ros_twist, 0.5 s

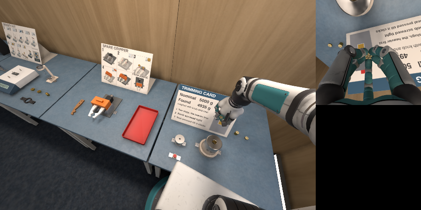R 464 104 188, 14 2 -99, 85 52 13, 14, tips 0 -14 146, 14 -5 147, 9 12 147, -9 13 146, -14 -5 147. Base. Camera 5 223 750, 52 29 -80, 49 -87 0

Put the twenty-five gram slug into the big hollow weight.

twist: {linear: {x: -0.044, y: 0.072, z: -0.024}, angular: {x: -0.07, y: 0.22, z: 0.09}}
gripper: {position: 0.000}
thumb: {thumb_x: 0.000, thumb_y: 0.000, thumb_z: 0.000}
index: {index_x: 0.000, index_y: 0.000, index_z: 0.000}
middle: {middle_x: 0.000, middle_y: 0.000, middle_z: 0.000}
ring: {ring_x: 0.000, ring_y: 0.000, ring_z: 0.000}
little: {little_x: 0.000, little_y: 0.000, little_z: 0.000}
cmd_vel: {linear: {x: 0.000, y: 0.000}, angular: {z: 0.000}}
